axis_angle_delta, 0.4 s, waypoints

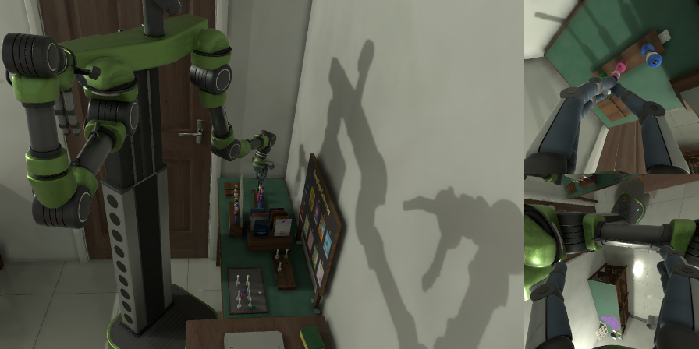R 188 -403 1703, -23 36 -90, 56 -71 -42, 126, tips 0 -75 146, 12 74 147, -12 74 147. L 90 651 887, 0 24 -97, -2 -97 -24, 0, tips 0 8 147, 12 -3 145, -12 -14 149. Base. Camera 1021 -940 2165, -42 71 -56, 83 55 9

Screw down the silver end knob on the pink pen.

right position: 0.0 -0.1 0.0
left position: 0.1 0.1 -0.1; rotation: 0.55 -0.06 -0.84 0.6; gripper: 0.5; thumb: 0.0 0.2 -0.3; index: 0.0 -1.3 0.3; middle: 0.0 0.4 -0.1
base: 0.0 0.0 0.0
